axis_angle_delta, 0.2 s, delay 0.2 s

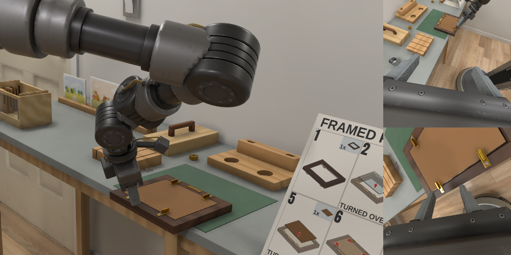R 372 -352 55, 51 10 -86, -61 -66 -44, 50. L 505 124 303, -7 -81 -58, -98 16 -9, 110. Camera -574 -896 525, 88 38 -29, 41 -91 4

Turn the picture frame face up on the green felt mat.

right position: -1.0 -0.6 0.1; rotation: 0.30 -0.78 -0.55 13.1
left position: 0.1 0.0 0.0
